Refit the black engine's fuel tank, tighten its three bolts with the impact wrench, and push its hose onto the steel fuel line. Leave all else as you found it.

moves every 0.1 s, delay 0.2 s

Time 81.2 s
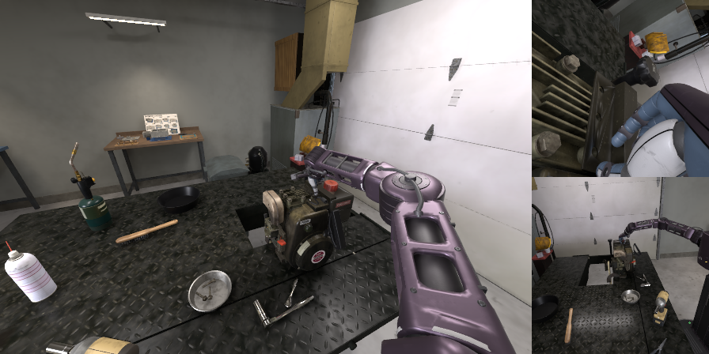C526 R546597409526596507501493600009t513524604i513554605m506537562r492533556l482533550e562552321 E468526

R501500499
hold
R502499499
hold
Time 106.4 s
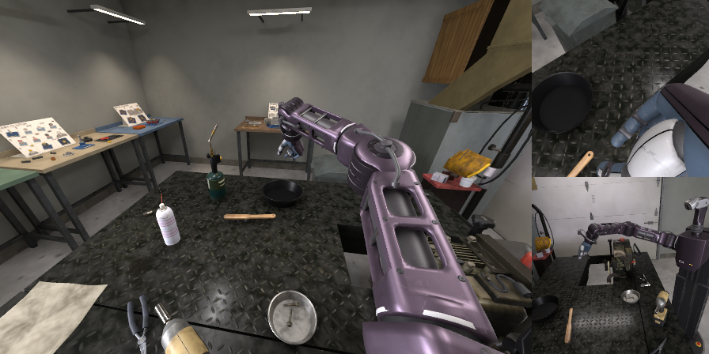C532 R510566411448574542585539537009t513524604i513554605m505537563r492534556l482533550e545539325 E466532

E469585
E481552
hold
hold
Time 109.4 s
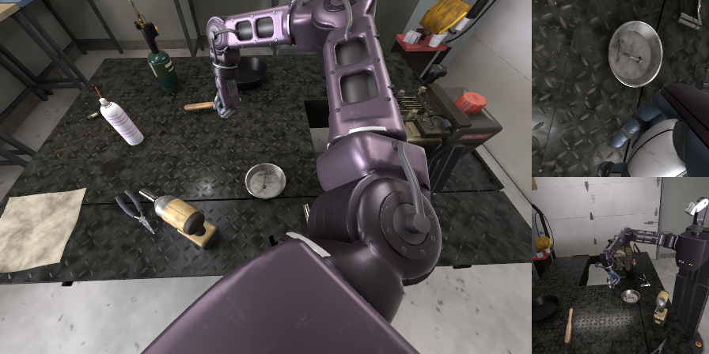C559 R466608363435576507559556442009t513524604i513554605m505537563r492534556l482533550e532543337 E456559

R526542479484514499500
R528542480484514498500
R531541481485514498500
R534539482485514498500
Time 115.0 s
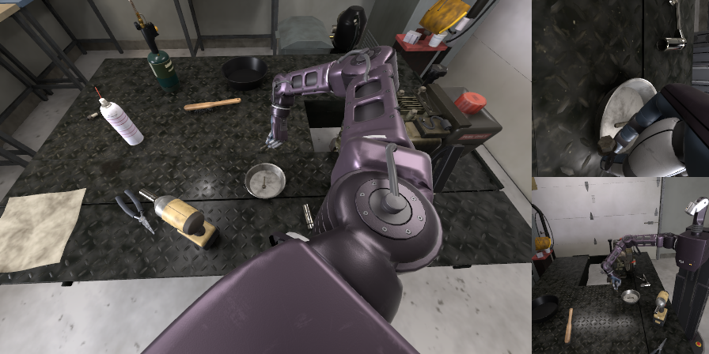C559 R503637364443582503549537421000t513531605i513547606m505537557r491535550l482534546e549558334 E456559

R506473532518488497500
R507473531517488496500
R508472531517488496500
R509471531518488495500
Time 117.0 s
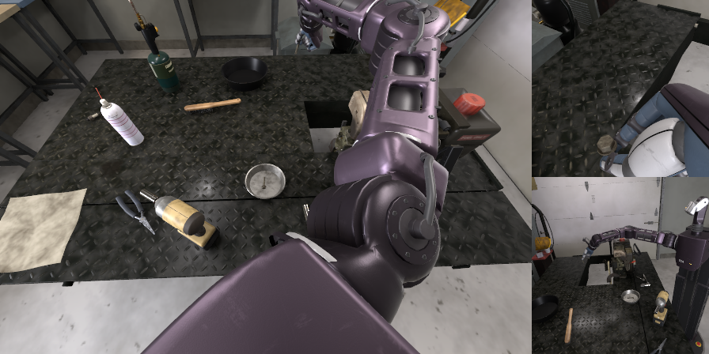C559 R529581426453570553588532535000t513531605i514546606m505538555r491536549l482535544e555543331 E456559

R527472522515493490500
R524477518512494491500
R518482513509496493500
R511489508506498495500
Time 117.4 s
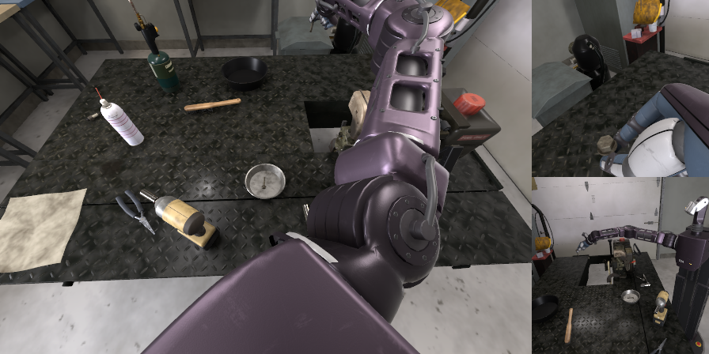C559 R540570436456565562586511550000t513531605i514546606m505538555r491536549l482535544e556543331 E456559

Rt502506498i501493497
Ri501494498m500499501l500499501
R499499498r500499501
Ri500494498m500499502
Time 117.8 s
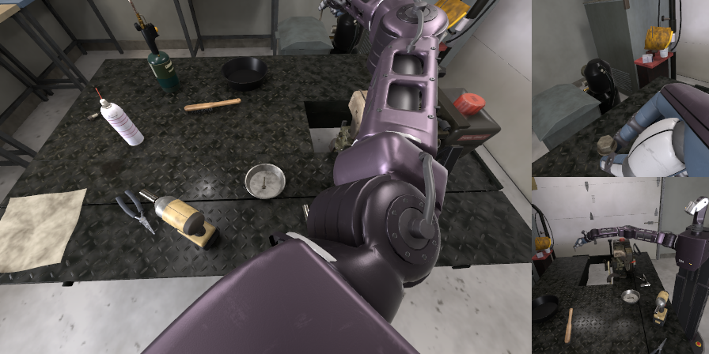C559 R545565441458562566585500553000t513531605i514546606m505538555r491536549l482535544e554543332 E456559

Rr500499501l500500501
B501505494
B503513483
B506522469
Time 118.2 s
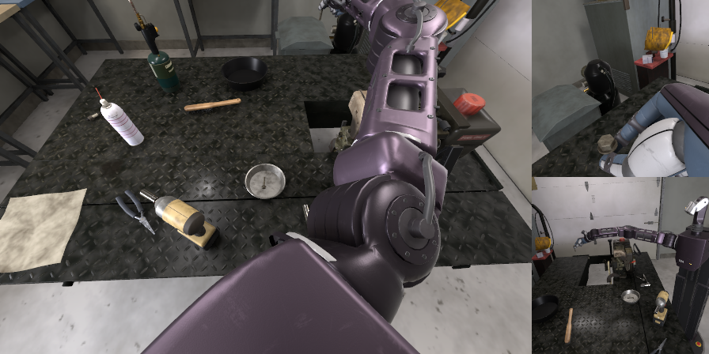C559 R545565441458562566585500553000t514531604i513547606m505536557r492535550l482534545e554543332 E456559

B509531458
B512539447
B514545439
B516550431
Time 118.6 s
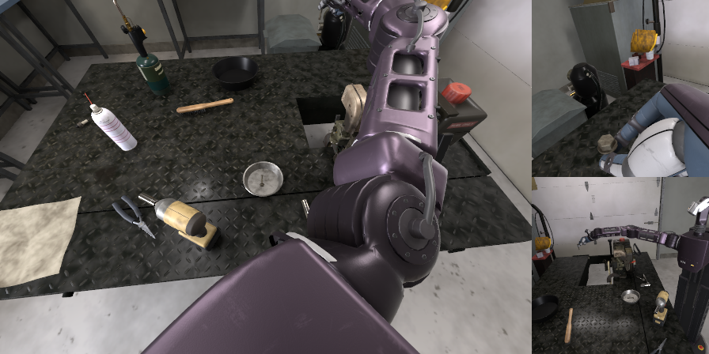C559 R545565441458562566585500553000t514531604i513547606m505536557r492534550l482534546e553543331 E456559

B518554426
Rt500506498r500500501 B519557422
B519557421
B518557421
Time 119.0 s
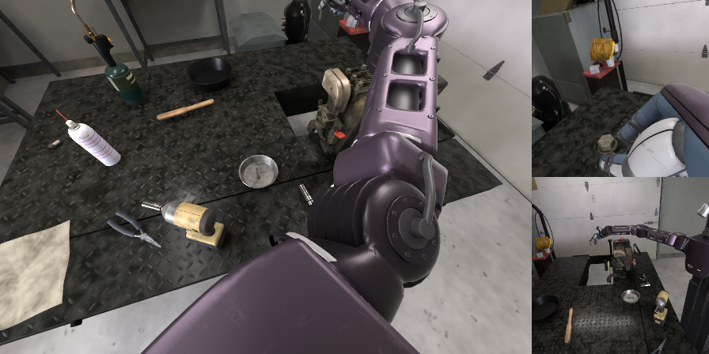C559 R545565441458562566585500553000t514531604i513547606m505536557r492534550l482534546e554543329 E456559

B517554425
B516551430
B515546437
B513539446
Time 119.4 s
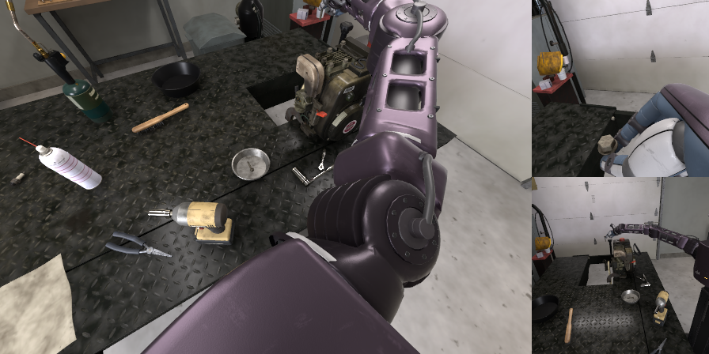C559 R545565441458562566585500553000t513531604i513546606m505536557r492534551l482534546e554543332 E456559

B510531456
B507523468
B504515480
hold
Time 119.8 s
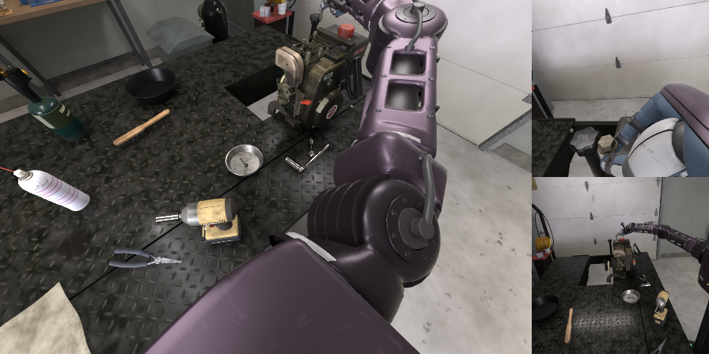C559 R546565441458562566585500553000t513531604i513546606m505536557r492534551l482534546e555543333 E456559

hold
hold
hold
hold
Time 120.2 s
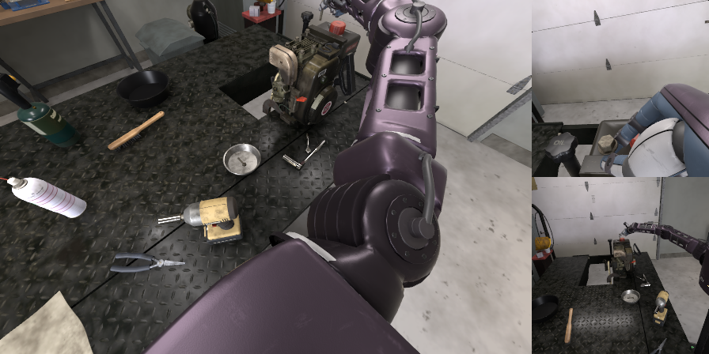C559 R545565441458562566585500553000t513531604i513546606m505536557r492534551l482534546e554543332 E456559

hold
hold
hold
hold
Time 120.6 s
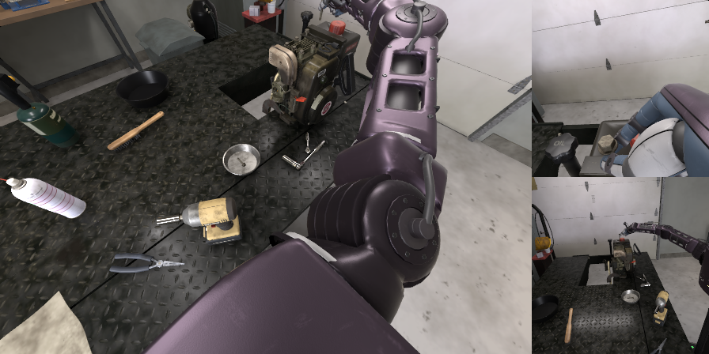C559 R545565441458562566585500553000t513531604i513546606m505536557r492534551l482534546e554543332 E456559

E496490
E486465
E474432
E463405
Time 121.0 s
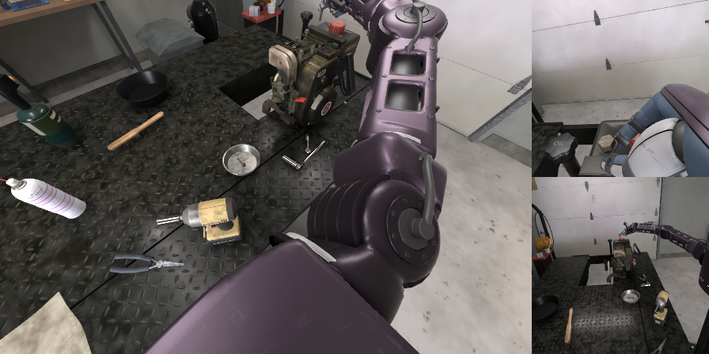C559 R545565441458562566584500553000t513531604i513546606m505536557r492534551l482534546e554543332 E456559

E459394
E463403
E474431
hold
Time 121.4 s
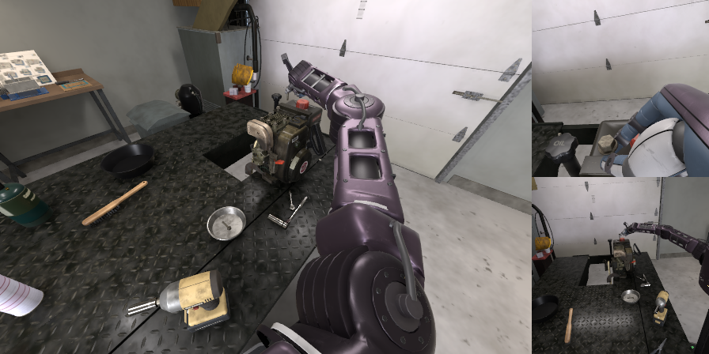C540 R517572442450562560577500564000t513531604i513546606m505536557r492534551l482534546e540550335 E449540

hold
hold
hold
hold
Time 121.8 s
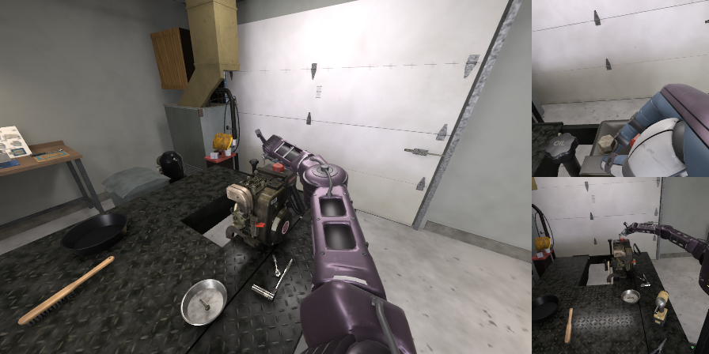C526 R498578442445562555571500571000t513531604i513546606m505536557r492534551l482534546e530556338 E444526

hold
R497507499
R494516500500499500500
R493523501
R495525501
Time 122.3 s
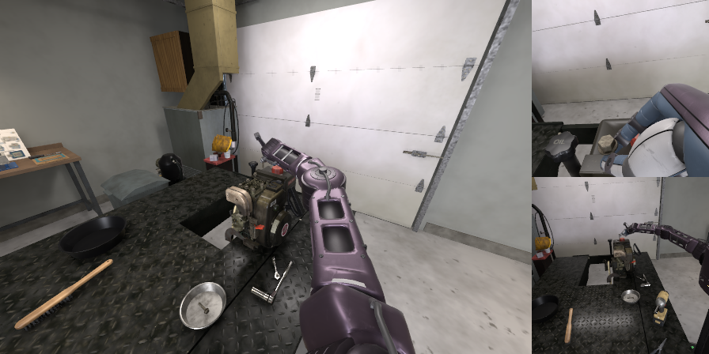C526 R497580443445562555571500571000t513531604i513546606m505536557r492534551l482534546e530556338 E443526

R497523500
R499519499
R500511498
R500504498
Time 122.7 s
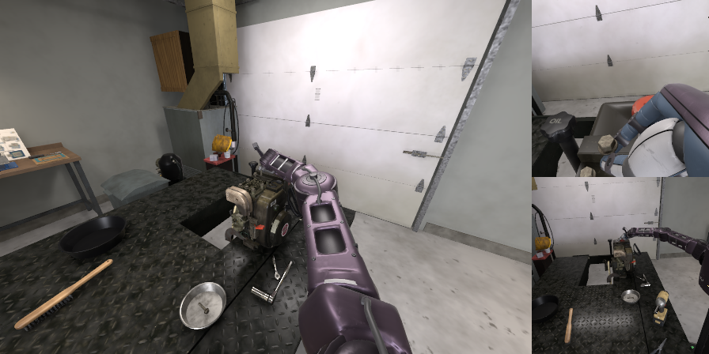C526 R495590444444562555570500571000t513531604i513546606m505536557r492534551l482534546e527560339 E443526

hold
hold
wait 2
R500499497
R500499496
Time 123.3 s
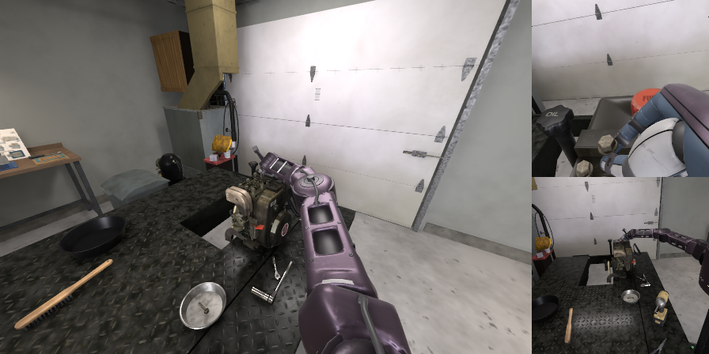C526 R495591444444562555570500571000t513531604i513546606m505536557r492534551l482534546e526561339 E443526

hold
hold
hold
R500499499
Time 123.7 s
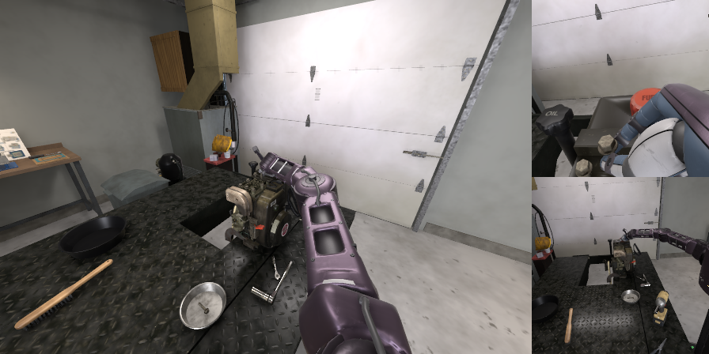C526 R495591443444562555570500571000t513531604i513546606m505536557r492534551l482534546e527561339 E443526

R500499500
R500500500
R500501499
R500501498
R500501497
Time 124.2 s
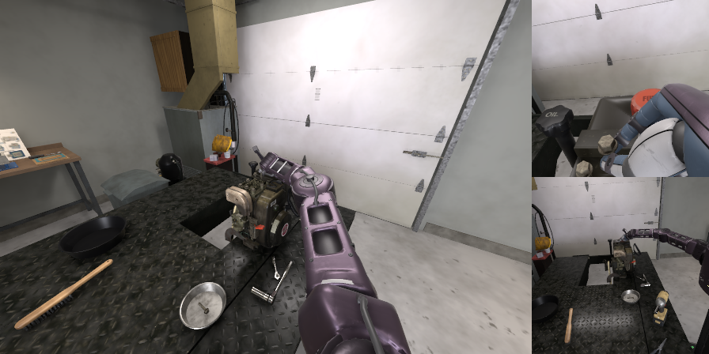C526 R495591444444563555570500571000t513531604i513546606m505536557r492534551l482534546e526561339 E443526

R500501497
R500501498
hold
hold
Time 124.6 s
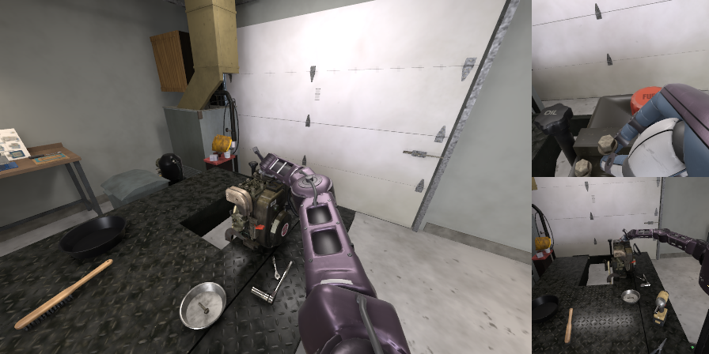C526 R495592444444562555570500571000t513531604i513546606m505536557r492534551l482534546e526562339 E443526

hold
hold
R500499497
R500500496
hold
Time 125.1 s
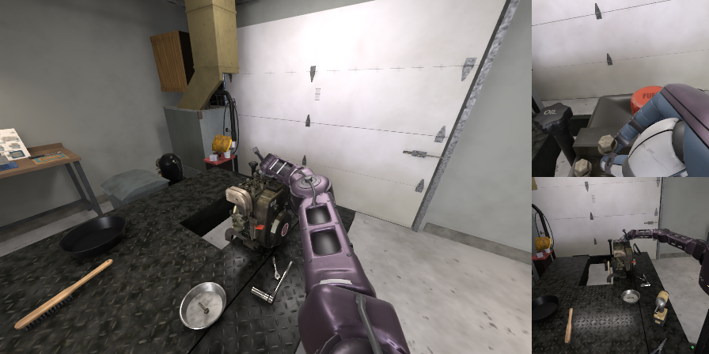C526 R495592444444562555570500571000t513531604i513546606m505536557r492534551l482534546e525562339 E443526

R500501497
hold
R500501498
R500501498
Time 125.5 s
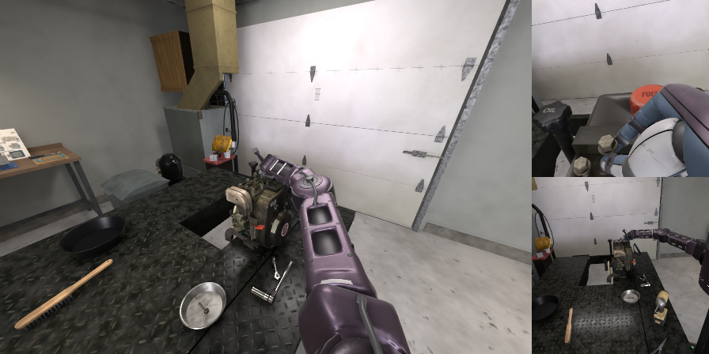C526 R495593444444562555570500571000t513531604i513546606m505536557r492534551l482534546e526562339 E443526

R500501497
R500501497
R501502497
hold
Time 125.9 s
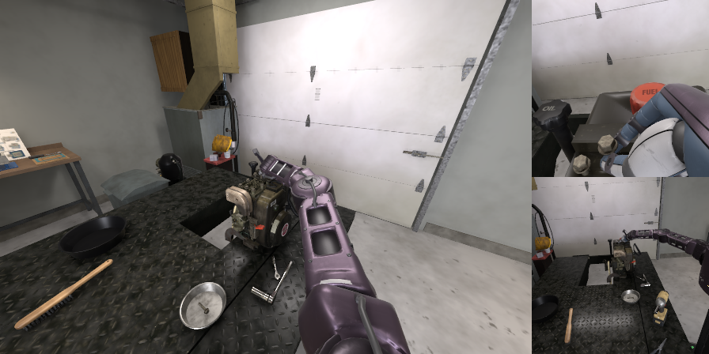C526 R495594444444562555570500571000t513531604i513546606m505536557r492534551l482534546e526562339 E443526

hold
hold
Rt501504499i501495498
Rt500501500i500498500
Rt500499500i500501500
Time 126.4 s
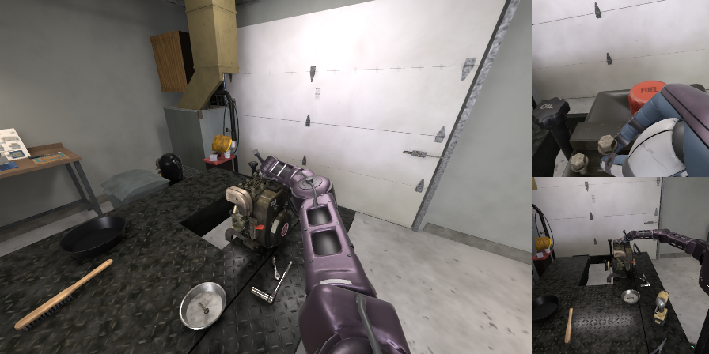C526 R495594444444562555570500571000t513531604i513547606m505536557r492534551l482534546e526562339 E443526

Rt500497500i500503500
Rt500495500i499505499
Rt500491499i499513498m500500502r500500502l500500501
Rt500493500i499510498m500500504
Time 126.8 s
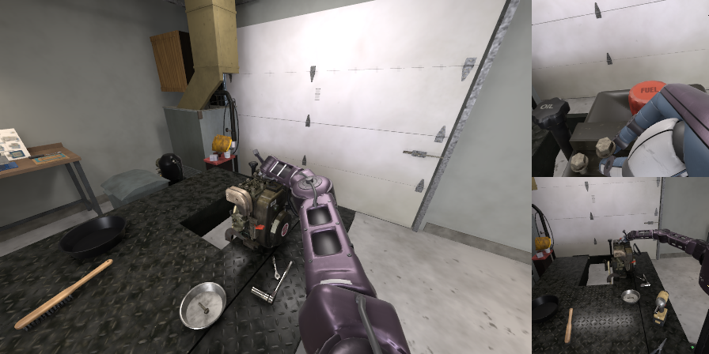C526 R495594444444562555570500571001t512528605i514547606m505536557r492534551l482534546e526562339 E443526

Rt500497500i500505499m500500502l500500501
Rt500501500m500500502r500500502l500500501
Rm500500502l500500501
Rt500501500l500500501
Rr500500501l500500501
Rl501499502
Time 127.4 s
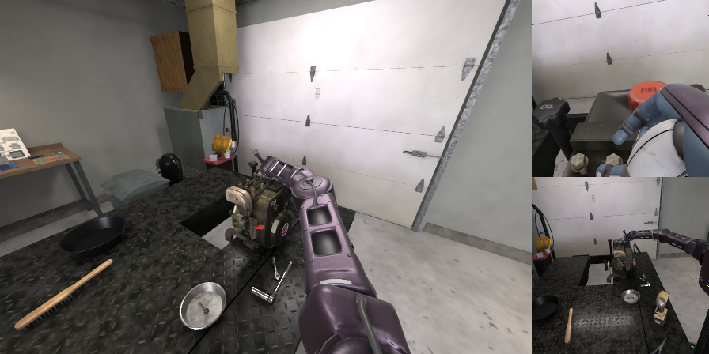C526 R495594444444562555570500571011t512523604i513557605m505536561r492534554l481534548e526562339 E443526

Rm500500501l501499502
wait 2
E507509
E525533
E550565
E570592
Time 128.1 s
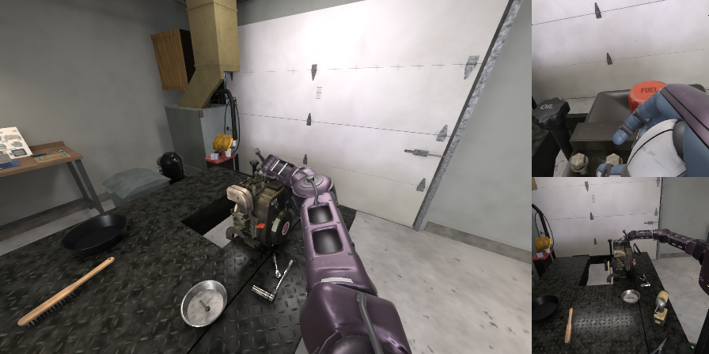C528 R501594444446562556572500569011t512523604i513557605m506536562r492534555l482533550e529561338 E445528

R499499498 E577600
E566586
E542555
hold
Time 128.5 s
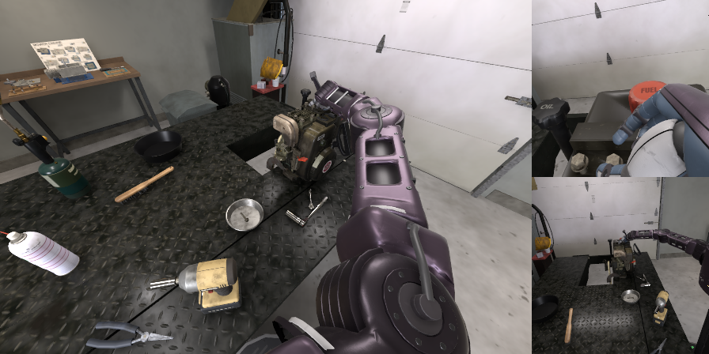C547 R557586438462562568587500549011t512523604i513557605m506536562r492534555l482533550e557554328 E460547

hold
hold
hold
hold
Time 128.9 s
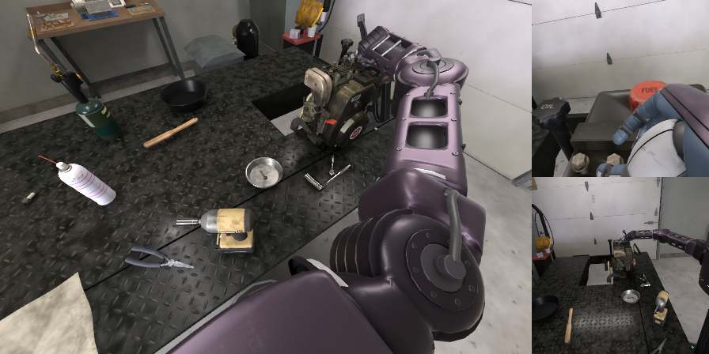C555 R579583432469562572592500539011t512523604i513557605m506536562r492534555l482533550e567551323 E466555

hold
R500487493
R499476489500501501500t501513496i501489497m500500499l500500499
R485471488500504506500t500502500i500498500m500501500l500500501
R468473491499507511500t502516495i502486496m500500499r500500499l500500499
R453477495498510515500t499495502i499504502m500500501r500499501l500500501
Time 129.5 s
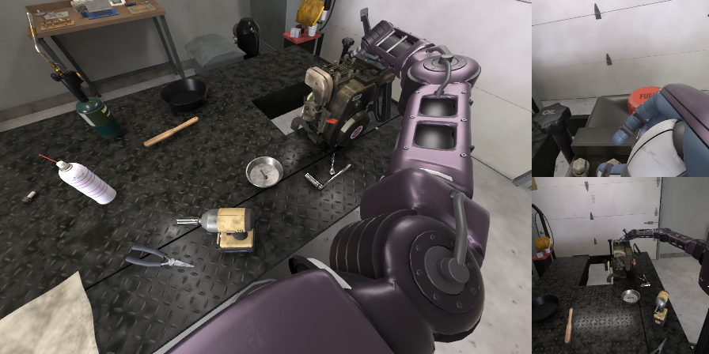C555 R579579430470562572592500539007t513525604i513554604m506536562r492534555l482533550e570549321 E466555

R447482497497511517500t501511497i502490497m500500499r500500499l500500499
R445487497497511517500t499491502i499508502m500500501r500500501l500500501
R447491495497511518500
R449495492496511518500i498508502e477489509
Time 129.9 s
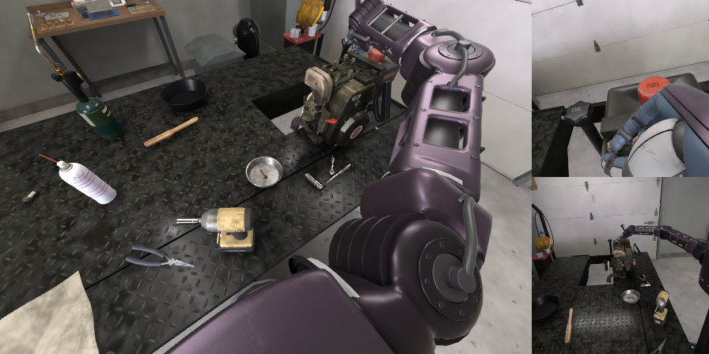C555 R564570428468559574595518527000t513532603i514548604m506536562r492534555l482533550e568544322 E466555

R451500490496511518500
R453503488496511517500
R454507487496510517500
R456509486496510518500
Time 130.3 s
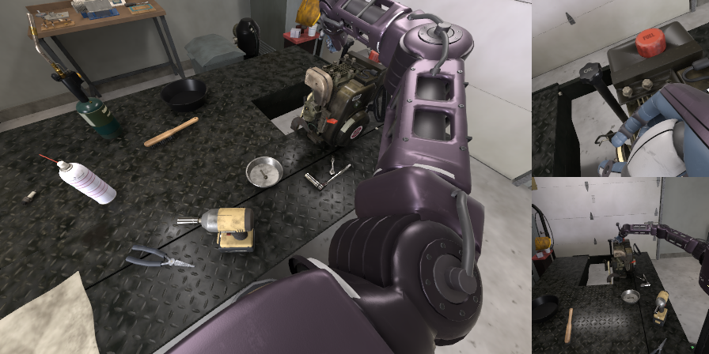C555 R545568426465554577590541512008t512525604i513554605m506536563r492534556l482533550e559540326 E466555

R458512485496510518500
R460514484495511518500
R461516482495510518500
R463518481495510518500
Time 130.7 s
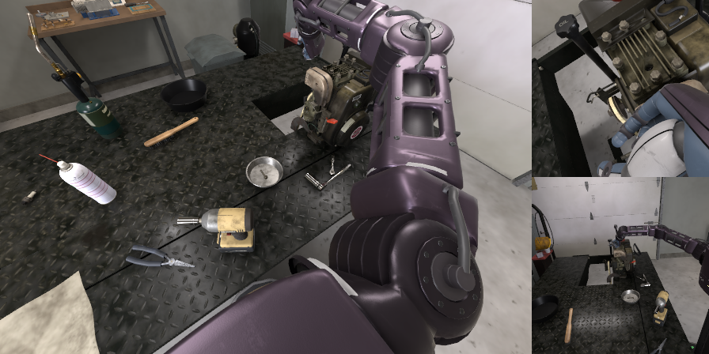C555 R526572421464549579577564495008t513525604i513554605m506536563r492534556l482533550e553540328 E466555

R465520481495510518500
R468521481494510518500
R469522480494510518500
R471523479494511517500e499507501
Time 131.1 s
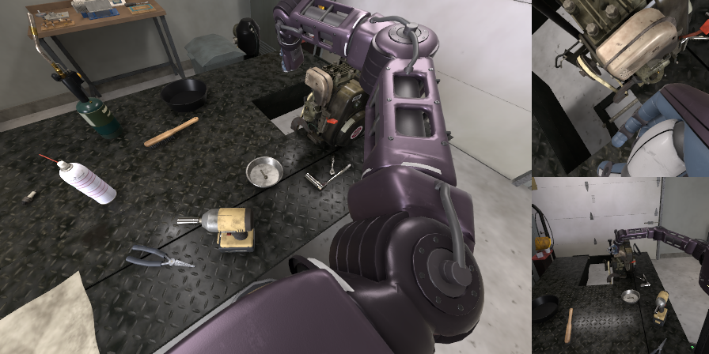C555 R514578415464547581561577483008t513525604i513554605m506536563r492534556l482533550e551542329 E466555

R472524478494511517500e499505501
R473524478494510517500e501509501
R476525478493510517500e502511501
R479526479493510517500
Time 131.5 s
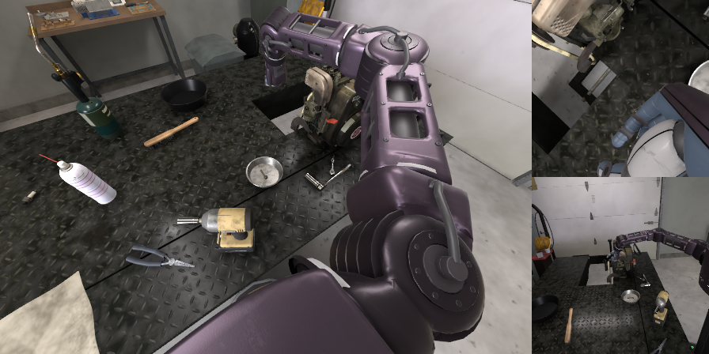C555 R501588407465545582535588467008t513525604i513554605m506536563r492534556l482533550e550545330 E466555

R480527479492511517500
R482527478492511517500
R483527478492511517500
R485527478492510517500
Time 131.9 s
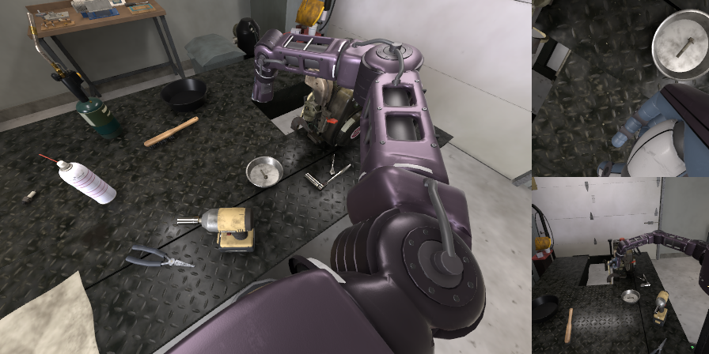C555 R494597400466545583513589457008t513525604i513554605m506536563r492534556l482533550e551549330 E466555

R487527478491510516500
R489528478491510516500
R491528479491510515500
R493528479491510515500
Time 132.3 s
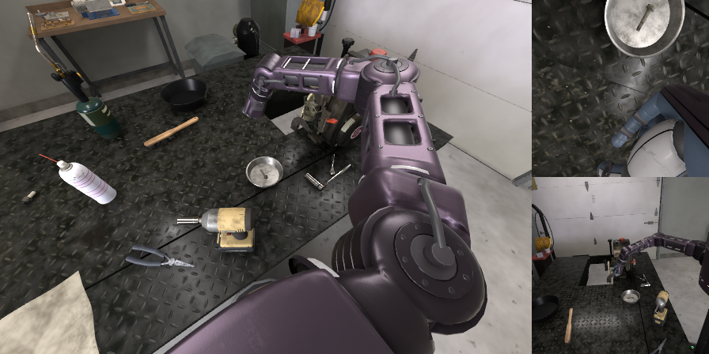C555 R487610391469548582483582446008t513525604i513554605m506536563r492534556l482533550e554556329 E466555

R494528479490510516500
R497528479489511515500
R499528479489511515500
R501527479489510514500
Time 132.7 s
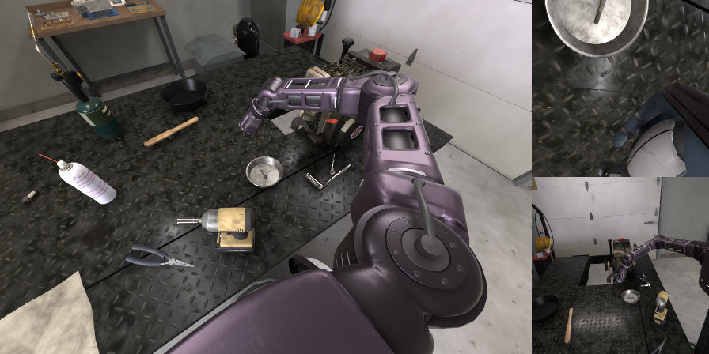C555 R485619385470551581462571441008t513525604i513554605m506536563r492534556l482533550e557560328 E466555

R503527479489510514500e511510494
R505527479488510514500
R507527479487511513500
R510526478487511513500
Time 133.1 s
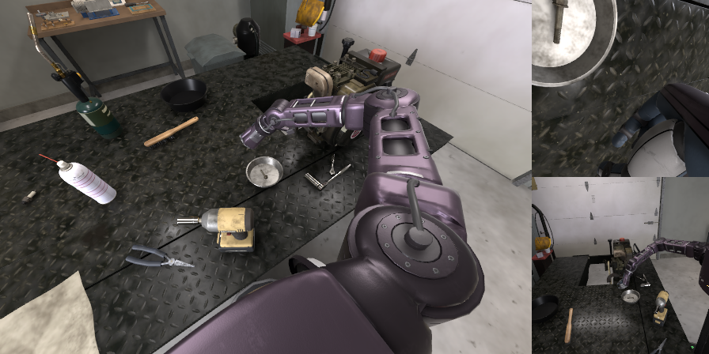C555 R485631377470557577441552438008t513525604i513554605m506536563r492534556l482533550e561565326 E466555

R511525478487510512500
R515525477486510512500
R516524476486510512500
R518522477486510511500
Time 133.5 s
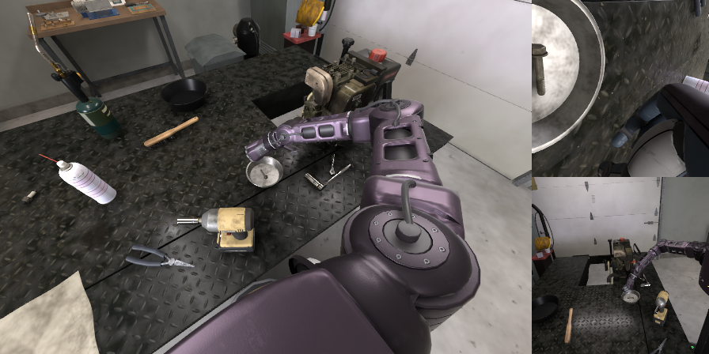C555 R489642368470566569424527441008t513525604i513554605m506536563r492534556l482533550e567572321 E466555

R517520478487509510500
R515516482489507507500
R510511487492505505500
R505505493496503503500
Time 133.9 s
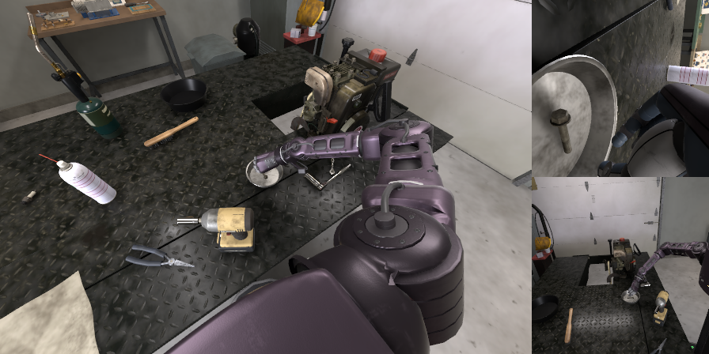C555 R495650361469573561415508448008t513525604i513554605m506536563r492534556l482533550e572578316 E466555

hold
hold
hold
hold
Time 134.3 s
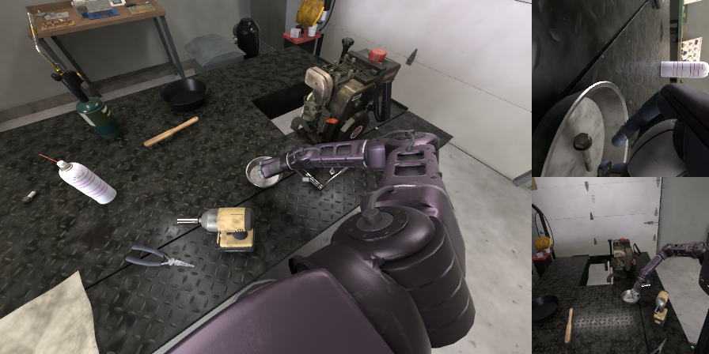C555 R499654357468576557412500452008t513525604i513554605m506536563r492534556l482533550e575581313 E466555

hold
R499500500
hold
R499500500
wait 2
R498508500
R497517501
R497520501500499500500
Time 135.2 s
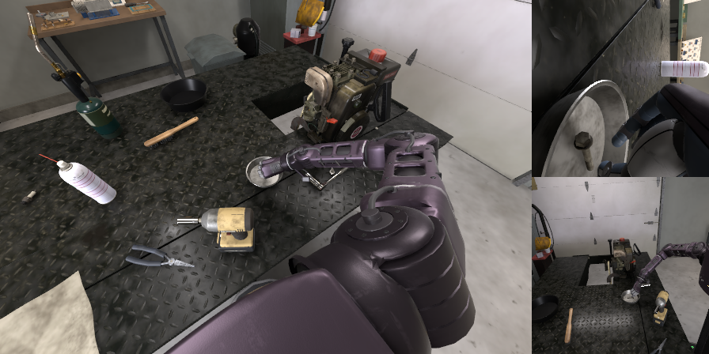C555 R498655358468575557412500452008t513525604i513554605m506536563r492534556l482533550e575582313 E466555

R499515500
R500508500
R499503499
hold
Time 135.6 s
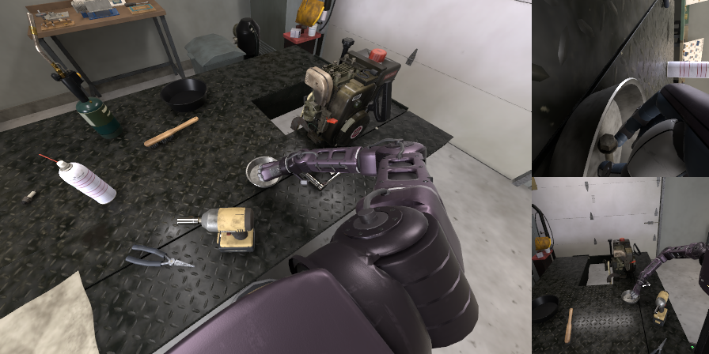C555 R498661358468576557413500451008t513525604i513554605m506536563r492534556l482533550e572586312 E466555

hold
Rt500504500i500496500
hold
Ri500496500
Rt500503500i501495500
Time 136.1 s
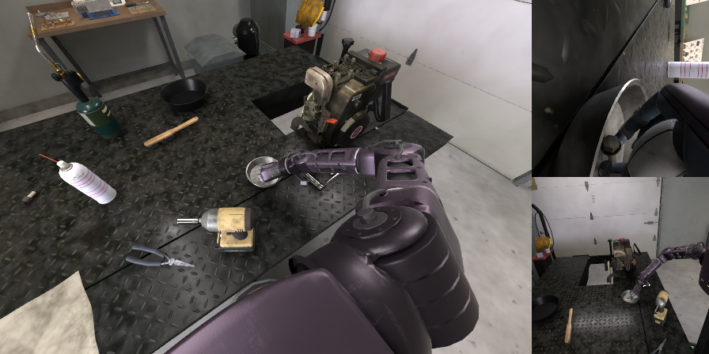C555 R498661358468575557413500451006t512526604i513553605m506536563r492534556l482533550e572587312 E466555

Rt500503500i501495500
Rt500503501i501494500
Rt500503500i501493499
Ri501493499
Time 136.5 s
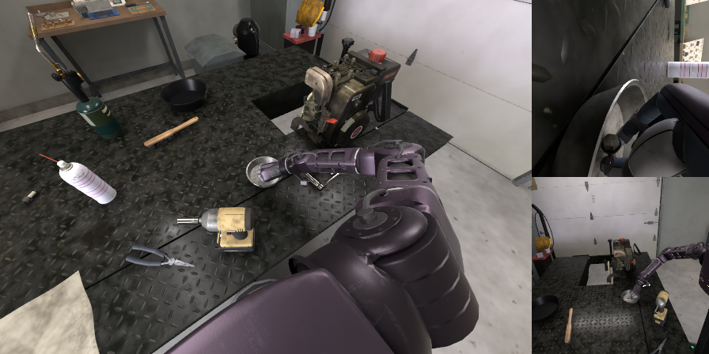C555 R498661358468575557413500451000t513530604i513549606m506536563r492534556l482533550e572587312 E466555

Rt501505498i501494498m500500499r500500499l501500499
Rt501508497i502492497m500500497r500500497l501500498
hold
Rt501509498i502491497m500500497l500500498
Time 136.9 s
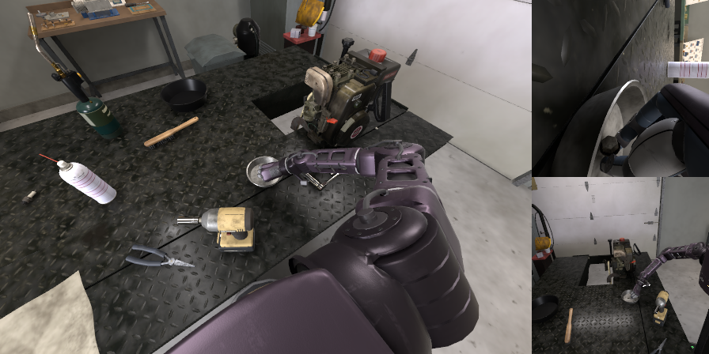C555 R498661358468575557413500451000t513531604i514546606m506536562r492534555l482533549e572587312 E466555

Ri501491497m500500497r500500498l500500498
Rr500500498
Rm500500497r500500498l500500498
R499499499
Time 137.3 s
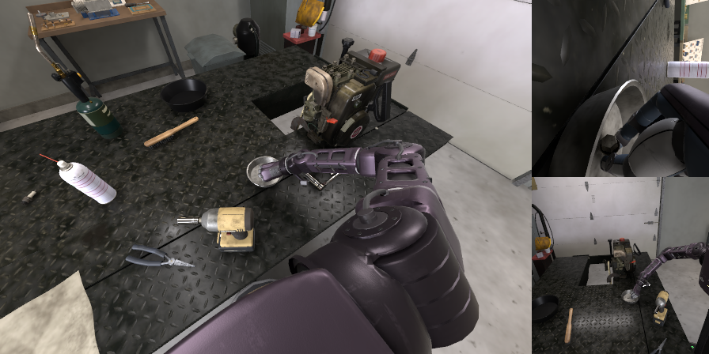C555 R498661358468575557413500451000t513531605i514546606m506537558r492534552l482533547e572587312 E466555

R499490499m500500498r500500498l500501498
R499480500t501507498i501492498m500501498r500501498
R499475500t501505498i501494498m500501499
R500476500m500500501r500501500
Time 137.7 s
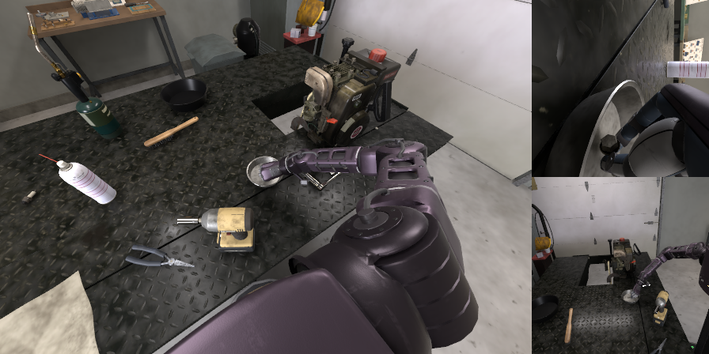C555 R498658358468576557413500451000t513531605i513547606m506537555r492534550l482534545e573584313 E466555

R499485499t501506498l500500501
R499493499r500500501
hold
hold
